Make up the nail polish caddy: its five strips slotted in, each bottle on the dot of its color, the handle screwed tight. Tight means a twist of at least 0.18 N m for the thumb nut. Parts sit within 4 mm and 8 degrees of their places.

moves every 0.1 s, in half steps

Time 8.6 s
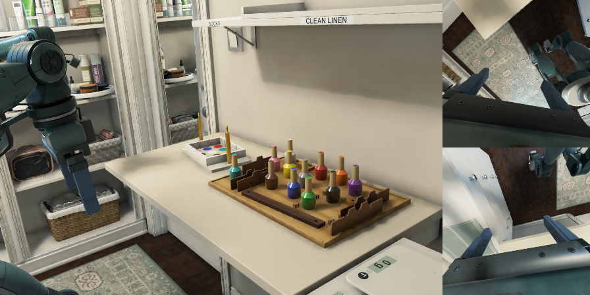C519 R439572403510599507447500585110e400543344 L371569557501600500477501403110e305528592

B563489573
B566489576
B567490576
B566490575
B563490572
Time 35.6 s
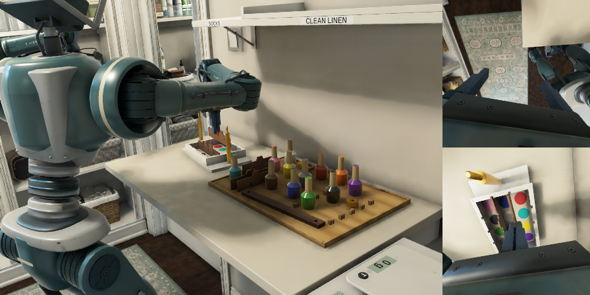C519 R486605594499600500590501543002e510557522 L377569593500600500530500404110e302527590

hold
hold
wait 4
R501502502499498498500
R503506501494498494500
R501508502492500496500
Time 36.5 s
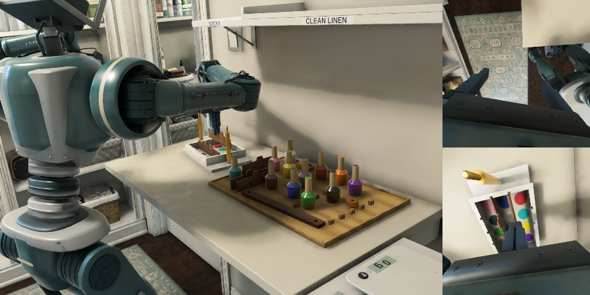C519 R486606594500600499590500544002e510558523 L377569593500600500530500404110e302527590

R501510502
R500512500
R500512500
R498510504
R498508504
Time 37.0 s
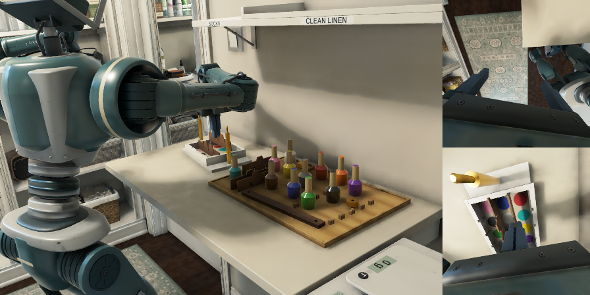C519 R486609595501600497590500544002e508559525 L377569593500600500530500404110e302527590

R498510501
R500510500504500502500
R501508497509500503500
R502508499509500503500
R502510499
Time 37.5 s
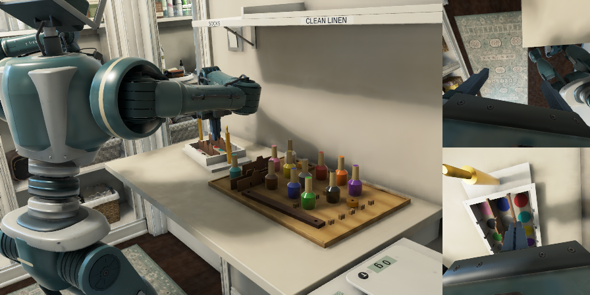C519 R486611594499600502590500544002e510560522 L377569593500600500530500404110e302527590

R500510500
R500512500
R500512500
R500512500
R500512500
